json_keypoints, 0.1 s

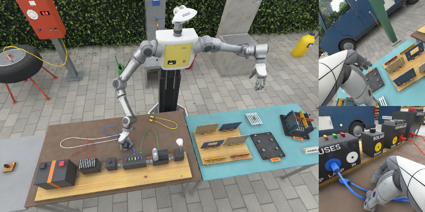R 634 -474 813, 46 29 -84, 53 -85 0, 11, tips 17 31 122, 18 70 124, 7 47 80, -11 43 71. L 441 510 1243, 0 0 -100, -100 0 0, 104, tips 9 10 133, 25 -112 135, 6 -113 135, -11 -113 131. Base. Camera 1230 -308 2114, -61 9 -79, 14 99 1
{"right": {"points": [579.2, -509.3, 914.1, 626.3, -461.3, 813.5, 642.7, -487.4, 813.5], "thumb": [16.5, 31.3, 122.0], "index": [17.8, 70.2, 123.6], "middle": [7.2, 46.7, 79.8], "ring": [-10.7, 43.4, 70.8]}, "left": {"points": [441.4, 510.1, 1363.3, 379.3, 510.0, 1243.4, 503.0, 510.0, 1243.1], "thumb": [8.8, 9.9, 133.1], "index": [24.9, -112.5, 134.8], "middle": [6.5, -112.6, 135.3], "ring": [-11.4, -113.3, 131.3]}, "base": [0.0, 0.0, 0.000]}

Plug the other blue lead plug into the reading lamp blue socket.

{"right": {"points": [583.3, -502.1, 904.4, 630.5, -454.3, 803.7, 646.9, -480.4, 803.8], "thumb": [16.4, 31.2, 122.1], "index": [17.7, 69.9, 123.6], "middle": [7.1, 46.7, 79.4], "ring": [-10.7, 43.0, 71.0]}, "left": {"points": [441.1, 510.3, 1363.3, 379.0, 510.2, 1243.5, 502.7, 510.2, 1243.2]}}
